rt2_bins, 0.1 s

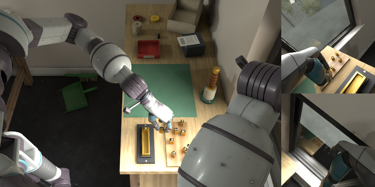R 756 -277 591, 0 0 -100, 100 0 0, 119, tips 21 -14 152, 30 130 154, 6 130 155. L 568 71 99, 7 -6 -100, -87 48 -9, 4, tips 22 -41 153, 24 -75 154, 9 -56 78. Base. Camera 344 -610 1244, 12 61 -78, 98 -18 1

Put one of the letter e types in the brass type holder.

0 128 128 128 128 128 128 0 128 128 128 128 128 128 128 128 128 118 131 128 127 126 142 255 128 128 128 128 128 128 128 128 128 128 128 128
